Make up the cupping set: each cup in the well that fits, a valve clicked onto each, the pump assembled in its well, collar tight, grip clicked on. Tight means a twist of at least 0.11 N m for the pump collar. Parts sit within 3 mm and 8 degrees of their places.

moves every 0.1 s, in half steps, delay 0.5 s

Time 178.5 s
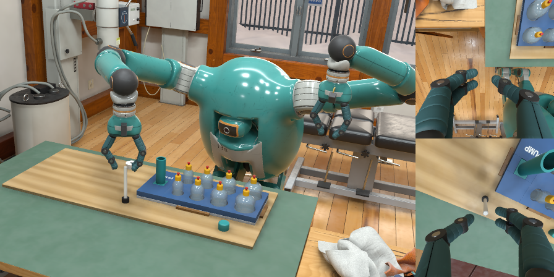C521 R456641547502600500599498513031t500476645i512524646m488524646e433584618 L599612562501600500408501539024t500521645i512480646m488480646e662583586

Rt500500502i500498501m500499501
Rt500503501i500496501m500497501
Rt500505500
Rt500505500i500495500m500496500
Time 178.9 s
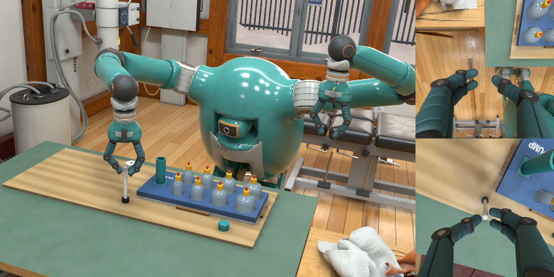C521 R457643547502600500599498513010t500487642i512514644m488515644e432585618 L599612562501600500408501539024t500521645i512480646m488480646e662583586

Rt500505500i500494500m500495500
Rt500505500i500494500m500495500
Rt500505500i500494500m500495500
Rt500505500i500494500m500495500
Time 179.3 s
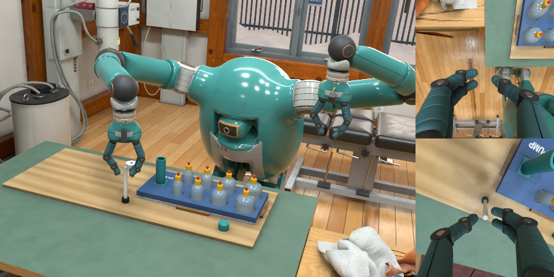C521 R456643547502600500599498513020t500481646i512517647m488519647e432585618 L599612562501600500408501539024t500521645i512480646m488480646e662583586

Rt500505500i500494500m500495500
Rt500499500i500499499m500495500
Rm500495500
Rt500503499i500496499m500499500
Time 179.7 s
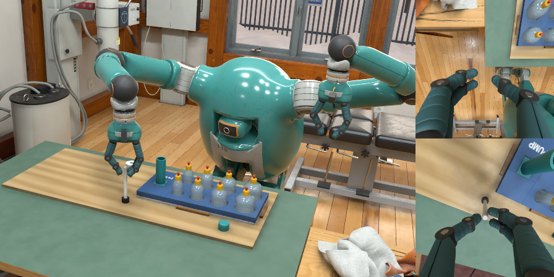C521 R456643547502600500599498513010t500486645i512512647m488514647e432585618 L599612562501600500408501539024t500521645i512480646m488480646e662583586

Rt500507498i500494499m500498499
Rt500510497i500492498m500497498
R502498502t500511496i500490496m500495497
R505482505502498502500t500509496i500489495
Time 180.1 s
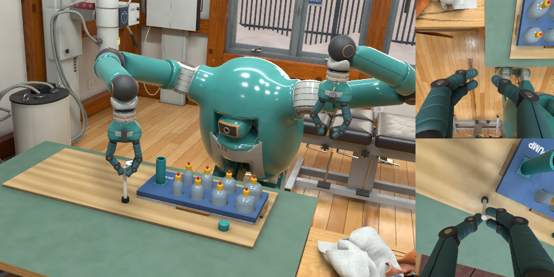C521 R457643547502600500599498513004t500488646i512510648m488508647e432585618 L599612562501600500408501539024t500521645i512480646m488480646e662583586

R512460512502494500500i500488495
R526442524500488498500
R538432536500482498500i500488495e497464521
R546430545502478498500e499462520
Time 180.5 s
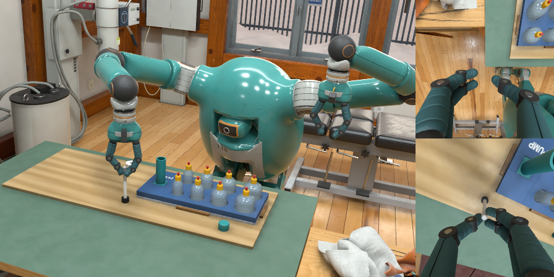C521 R457643547502600500599498513000t500491646i512510648m488505646e432585618 L599612562501600500408501539024t500521645i512480646m488480646e662583586

R548432549503478495500e501464520
R551436551503476495500
R551440551501474496500
R550452547501476496500
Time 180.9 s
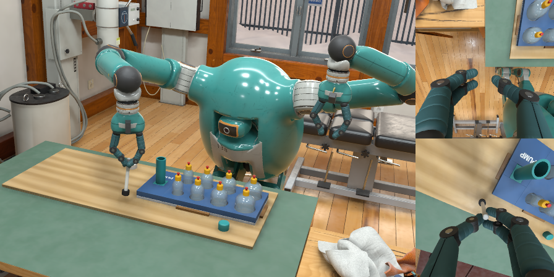C521 R461634551502600500598498520000t500492645i512510648m488503644e432580620 L599612562501600500408501539024t500521645i512480646m488480646e662583586

R543470542501480496500
R529492530502486498500
R515510518502492498500
R507514507
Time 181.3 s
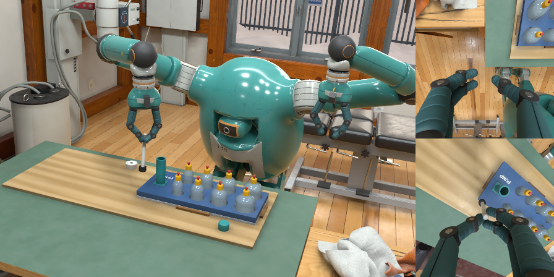C521 R471619562504600502593496537000t500492645i512510648m488503644e432573624 L599612562501600500408501539024t500521645i512480646m488480646e662584586

hold
hold
hold
R500506498510498500500e511496490
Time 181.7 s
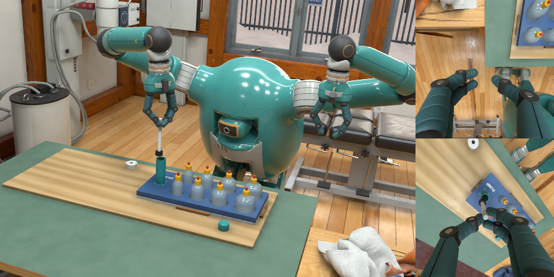C521 R479614569506600503587494549000t500492645i512510648m488503644e432572626 L599612562501600500408501539024t500521645i512480646m488480646e662583586

R499510494516498501500
R499508494512498500500
hold
hold
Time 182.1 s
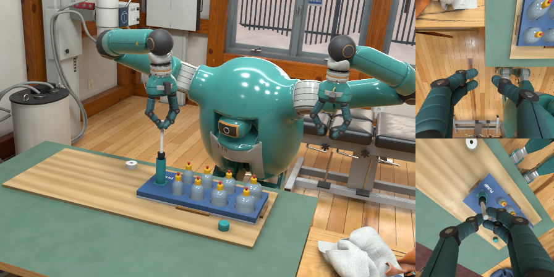C521 R480616570506600503587493549000t500492645i512510648m488503644e432572626 L599612562501600500408501539024t500521645i512480646m488480646e662583586

hold
hold
R498500500
R498502500
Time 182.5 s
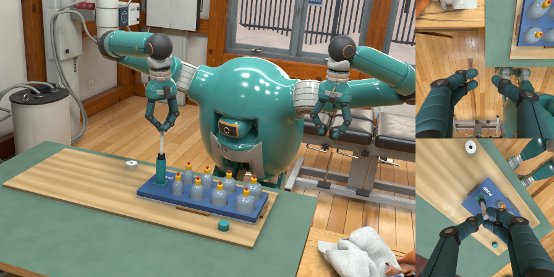C521 R480617569506599512586488550000t500492645i512510648m488503644e434572623 L599612562501600500408501539024t500521645i512480646m488480646e662583586

Rt500506497i500487494
R500506500
R500510500
R500508500
hold
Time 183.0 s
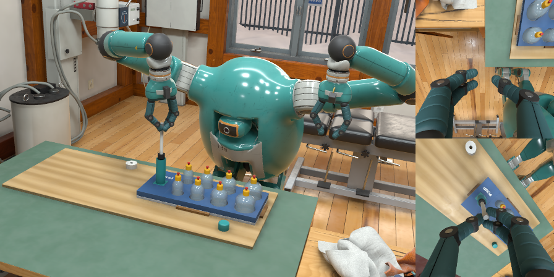C521 R480617569506599512586489550000t500492645i512510648m488503644e434572623 L599612562501600500408501539024t500521645i512480646m488480646e662583586

hold
R500512500
R500526500
R500540500
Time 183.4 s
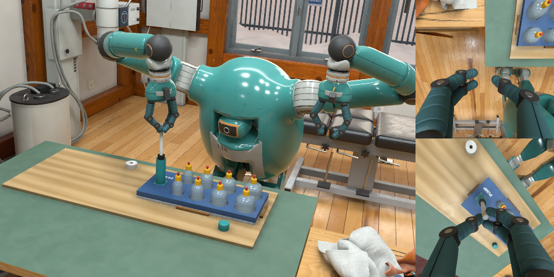C521 R480619569506599512586489550000t500491645i512510648m488503644e434573623 L599612562501600500408501539024t500521645i512480646m488480646e662583586

R500550500
R500556500
R500556502e492516499
R500546500
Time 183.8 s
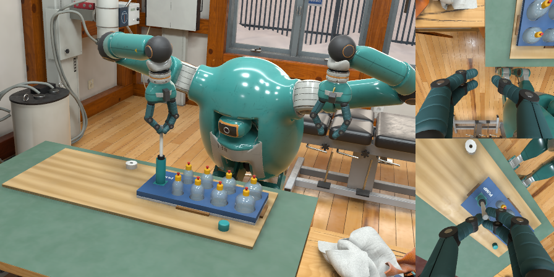C521 R480621569506599512586489550000t500491645i512510648m488503644e433574623 L599612562501600500408501539024t500521645i512480646m488480646e662583586

R500532500
R500518500
hold
hold
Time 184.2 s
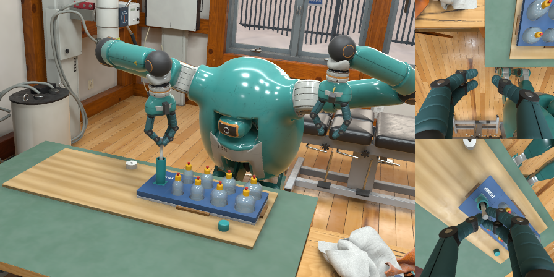C521 R480632569506599512586489550000t500491645i512510648m488503644e431579622 L599612562501600500408501539024t500521645i512480646m488480646e662583586

Rt500505498i500490496
Rt500502500i500497499
Rt500499500i500501500m500501500
Rt500498500i500502500m500503500
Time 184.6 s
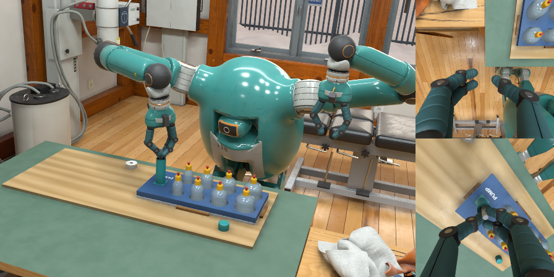C521 R480637570506599512586489550000t500491645i512510648m488503644e431580622 L599612562501600500408501539024t500521645i512480646m488480646e662583586

Rt500496499i500503499m500504500
Rt500495500i500504500m500505501
Rt500487500i500512499m500514502
Rt500481500i500518499m500523502
Rt500484500m500521502
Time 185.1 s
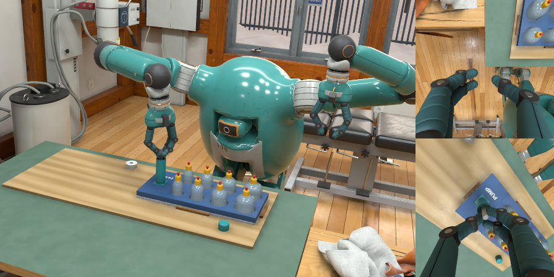C521 R480637570506599512586489550000t500490645i512511648m488503644e431580622 L599612562501600500408501539024t500521645i512480646m488480646e662583586

Rt500490500m500515501
hold
hold
R498500502
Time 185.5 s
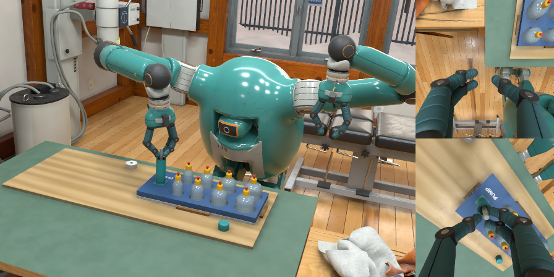C521 R480638570506599512586489550017t500481645i512518647m488512645e431580622 L599612562501600500408501539024t500521645i512480646m488480646e662583586

R490502516498494500500
R477506532496488501500
R462520551496480501500
R452534564494474499500
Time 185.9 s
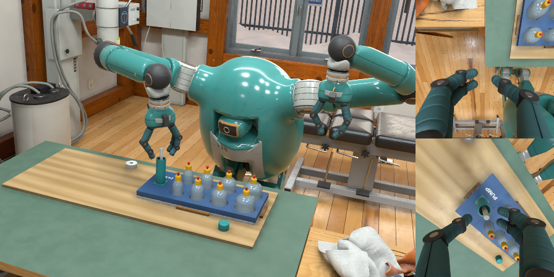C521 R480637570506599512586489550045t500468645i512531647m488530647e431580622 L599612562501600500408501539024t500521645i512480646m488480646e662583586

R447544571494472499500
R447548571494472501500e454514582
R447548571494472501500
R447548571494472501500
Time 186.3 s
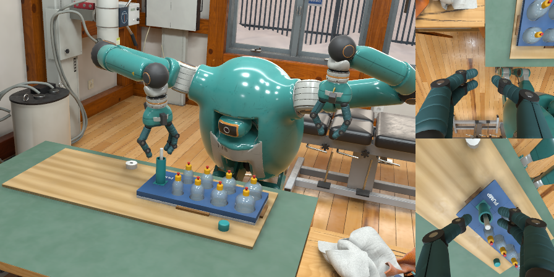C521 R475640576505599510581490557046t500468645i512531647m488530647e425581628 L599612562501600500408501539024t500521645i512480646m488480646e662583586

R449548571494472503500
R452546566494474503500
R462536553496480503500
R473524537496486501500
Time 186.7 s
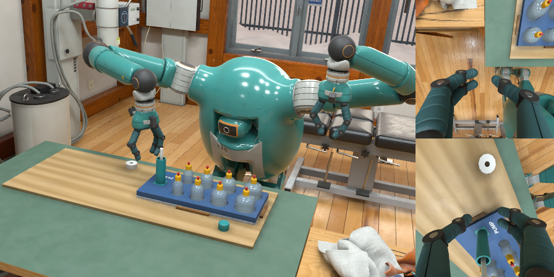C521 R463650592503600505568494573046t500468645i512531647m488530647e415585646 L599612562501600500408501539024t500521645i512480646m488480646e662583586

R487512518
hold
hold
R500512498502500502500
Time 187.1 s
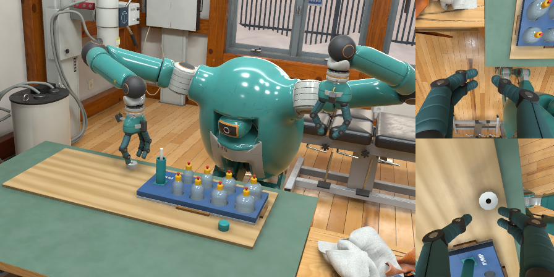C521 R453659605501600501553499585046t500468645i512531647m488530647e410589665 L599612563501600500408501539024t500521645i512480646m488480646e662583586

R499522496
R500524498
R500518500
R500512500
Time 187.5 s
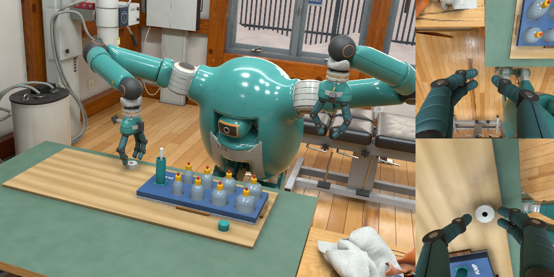C521 R452661608501600500550500586046t500468645i512531647m488530647e410589669 L599612562501600500408501539024t500521645i512480646m488480646e662583586

hold
hold
Rt500504500i500496500m500496500
Rt500510500i500490500m500495500
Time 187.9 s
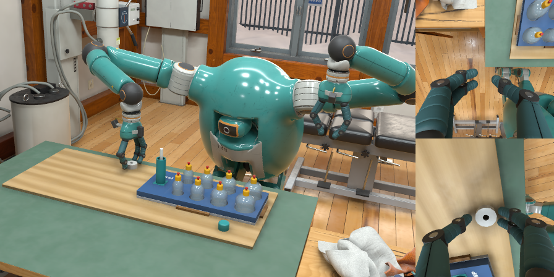C521 R452665607500600501550499586046t500468645i512531647m488530647e410590667 L599612562501600500408501539024t500521645i512480646m488480646e662583586

Rt500505500i500490500
Rt500505500i500495500m500495500
Rt500500501i500501500m500495500
Rt500501500i500501500m500495500
Rt500507498i500494499m500496499
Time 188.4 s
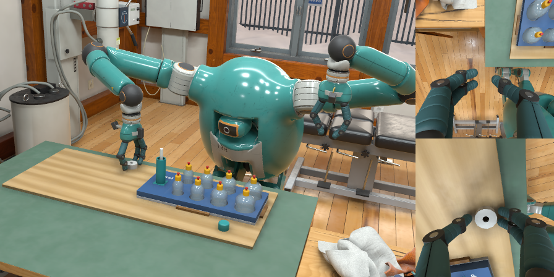C521 R452666607501600501550499586040t500472645i512528647m488529646e410590666 L599612562501600500408501539024t500521645i512480646m488480646e662583586

Rt500520492i500484495m500486495
R502498500t500530486i500476491m500478492
R507480493500498500500t500524490i500481494m500482494
R514458484500494500500i500481494m500482494
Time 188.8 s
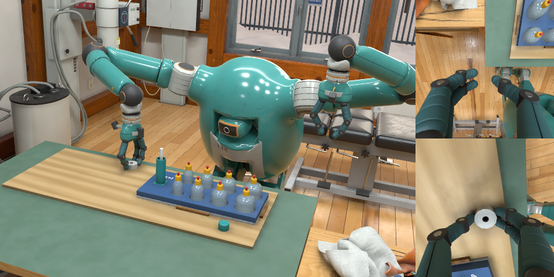C521 R452666607500600501550499586034t500475646i512525647m488525647e410590666 L599612562501600500408501539024t500521645i512480646m488480646e662583586

R523442468502486500500i500480494m500481494e508478464
R535432454502480500500
R541430443502478500500
R545434440502476500500
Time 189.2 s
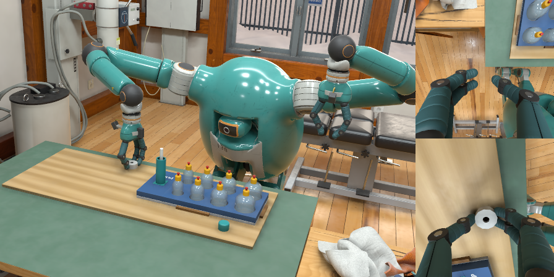C521 R452664607501600501550499587029t500478644i512524646m488524646e410590666 L599612562501600500408501539024t500521645i512480646m488480646e662583586

R547436440502476500500
R547438440502476498500
R549440437502474498500e539474429
R548444436502474500500
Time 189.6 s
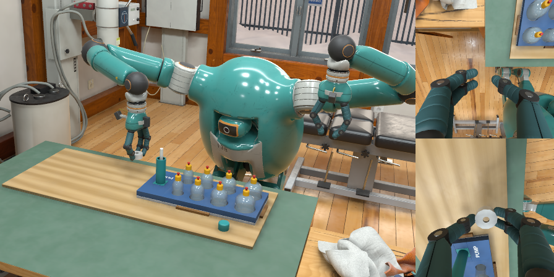C521 R459650598501600502538498593029t500477644i512523646m488524646e412586655 L599612562501600500408501539024t500521645i512480646m488480646e662583586

R548452436500474500500t500522491i500481493m500482494
R545462442500476500500
R532484458500482500500
R520504474500490498500
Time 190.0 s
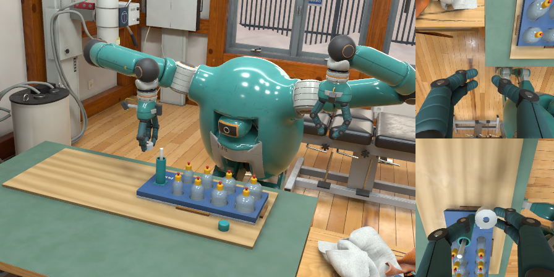C521 R469636584502600503519496598029t500477644i512523646m488524646e419581638 L599612562501600500408501539024t500521645i512480646m488480646e662583586

R508510489500496498500
hold
hold
hold
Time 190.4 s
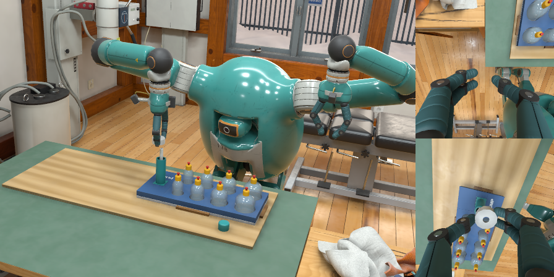C521 R478628573501600504503495600029t500477644i512523646m488524646e427579627 L599612562501600500408501539024t500521645i512480646m488480646e662583586

R498508500498500500500
R498514502496500501500
R498516502
R498518500
R500524500e498504500
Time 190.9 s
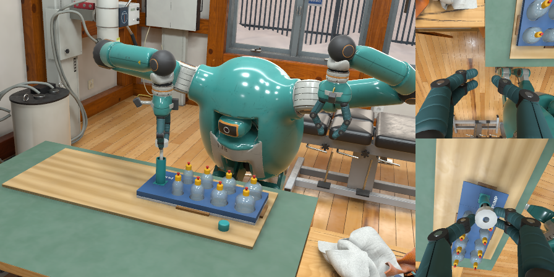C521 R479630571502600504500496600029t500477644i512523646m488524646e429579624 L599612562501600500408501539024t500521645i512480646m488480646e662583586

R500528500
R500526500
R500524500
R500514500
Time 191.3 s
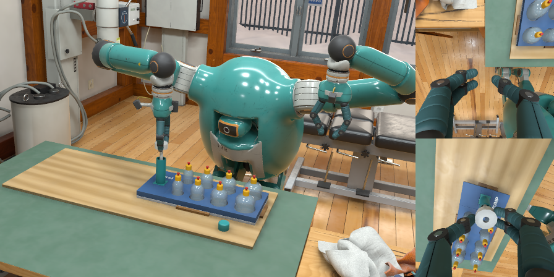C521 R479632571501600503500497600029t500477644i512523646m488524646e429580624 L599612562501600500408501539024t500521645i512480646m488480646e662583586

hold
hold
R502502500
R502504500500498500500
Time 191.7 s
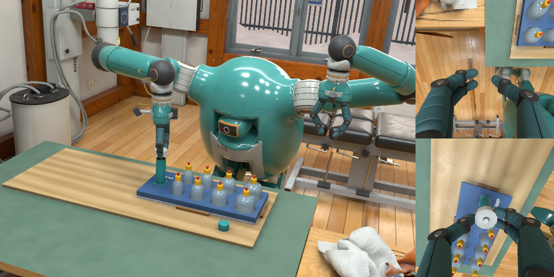C521 R479637571501600503500497600029t500477644i512523646m488524646e428582624 L599612562501600500408501539024t500521645i512480646m488480646e662583586

hold
R500502500
R500508500
R500514500
R500510500
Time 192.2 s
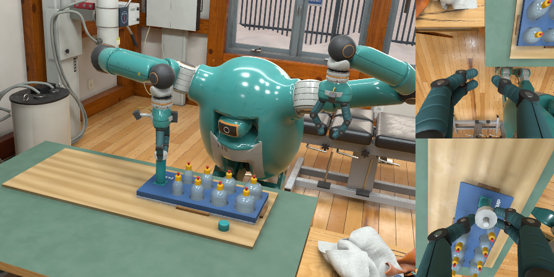C521 R479640571501600503500497600029t500477644i512523646m488524646e428583624 L599612562501600500408501539024t500521645i512480646m488480646e662583586

hold
hold
R500502502498500500500
R500502502496500501500
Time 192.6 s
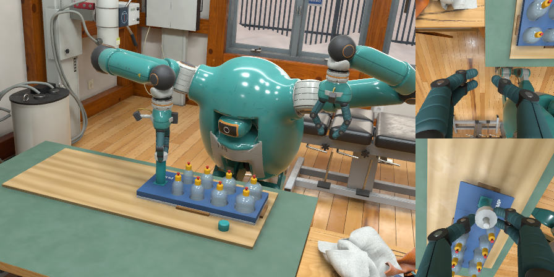C521 R479641571501600503499497600029t500477644i512523646m488524646e428584623 L599612562501600500408501539024t500521645i512480646m488480646e662583586

R500502502496500501500
hold
hold
hold
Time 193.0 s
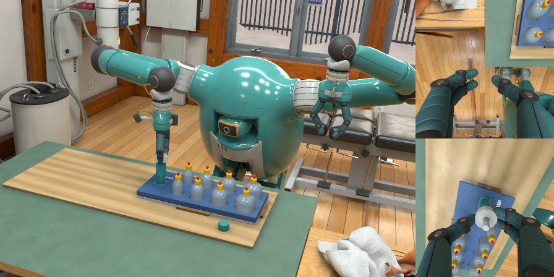C521 R479642571501600502500498600029t500477644i512523646m488524646e427584624 L599612562501600500408501539024t500521645i512480646m488480646e662583586

R498502500500528500500
R498502500500558500500e501490504
R498502500500584500500
R498502500500602500500e501486506
R498502500500608500500
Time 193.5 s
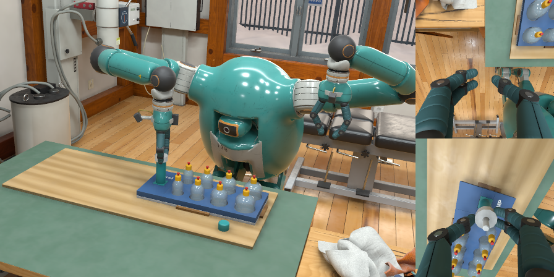C521 R479642571501600501500499600029t500477644i512523646m488523646e427584624 L599612562501600500408501539024t500521645i512480646m488480646e662583586

R500502500500610500500e503488504
R500502500500610500500
R498502502500610500500e503484506
R498502502500610500500
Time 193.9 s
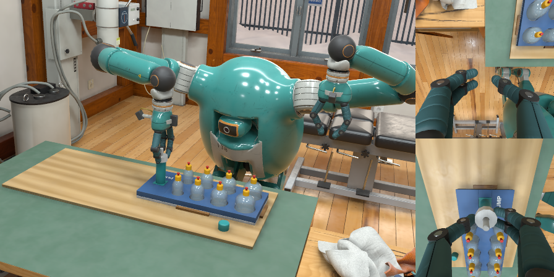C521 R479642571501600501537499593029t500477644i512523646m488523646e427583625 L599612562501600500408501539024t500521645i512480646m488480646e662583586

R500502502500610500500e507482503
R500502500500610500500
R500502500500610500500e507482503
R500502502500610500500
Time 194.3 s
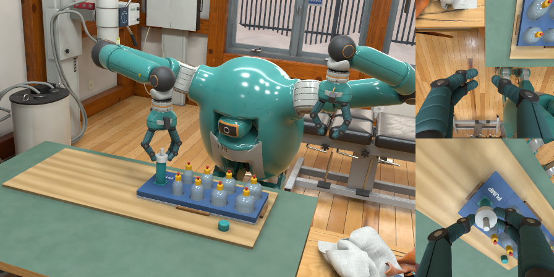C521 R479642571501600501596499527029t500477644i512523646m488523646e428579626 L599612562501600500408501539024t500521645i512480646m488480646e662583586

R502502502500610500500
R500502500500610500500e509482503
R500502500500610500500
R502502500500610500500
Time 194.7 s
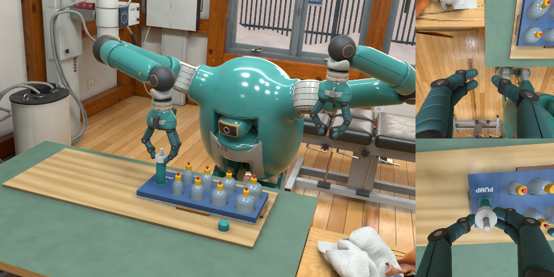C521 R479642572501600500590499456029t500477644i512523646m488523646e429576627 L599612562501600500408501539024t500521645i512480646m488480646e662583586

R502502500502610500500e511480502
R500502500502610500500
R500500498500610500500
R500502498500608500500e512480502
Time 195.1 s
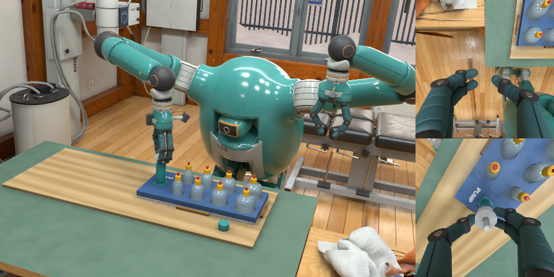C521 R479642572501600500529500404029t500477644i512523646m488523646e430573627 L599612562501600500408501539024t500521645i512480646m488480646e662583586

R500502498500608500500
R500500500500610500500
R500502498500608500500e515476504
R500502498500592500500
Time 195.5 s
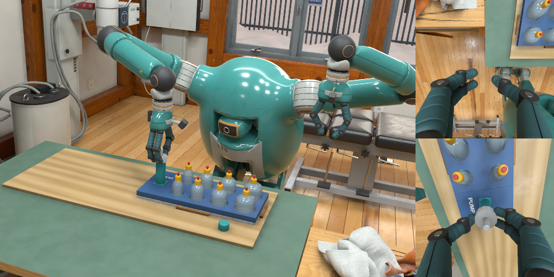C521 R480642572501600501441501420029t500477645i512523646m488523646e433568628 L599612562501600500408501539024t500521645i512480646m488480646e662583586

R500500500500570500500
R500500500500540500500
R500502500500514500500
hold
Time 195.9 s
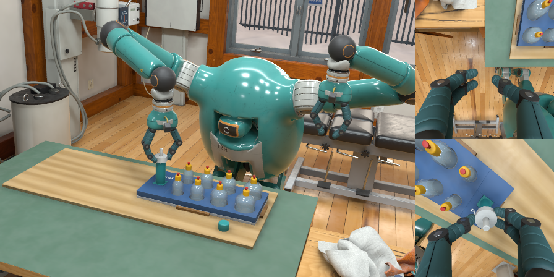C521 R480642572501600501401501488029t500477644i512523646m488523646e436563628 L599612562501600500408501539024t500521645i512480646m488480646e662583586

hold
Rt500511496i500490497m500490497
Rt500501500i500499500m500499500
Rt500499500i500501500m500501500
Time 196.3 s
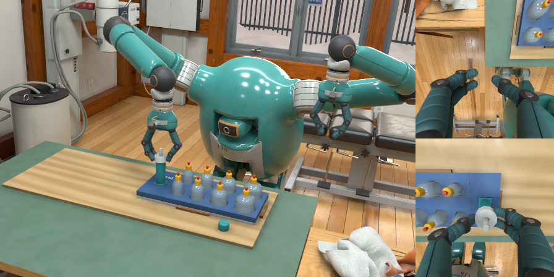C521 R480642571501600501405501531029t500477644i512523646m488523646e437561628 L599612562501600500408501539024t500521645i512480646m488480646e662583586

Rt500498500i500503500m500503500
Rt500497500i500504500m500504500
Rt500497500i500504500m500504500
hold
Rm500501500
Rt500498500i500501500m500501500
